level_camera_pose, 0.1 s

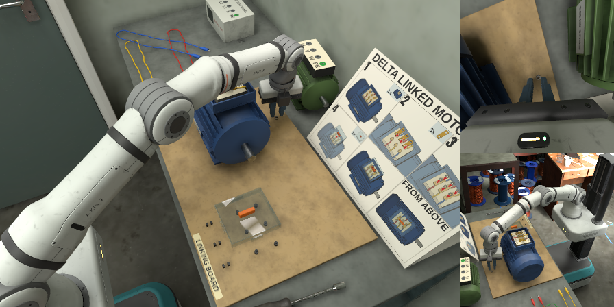R 105 708 713, -3 99 11, 98 1 18, 16. Base. Camera 754, -4 78 62, 100 5 0
R526677428497599511598501518016 B500500500

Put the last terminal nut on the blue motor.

R527677428497599511598501519020
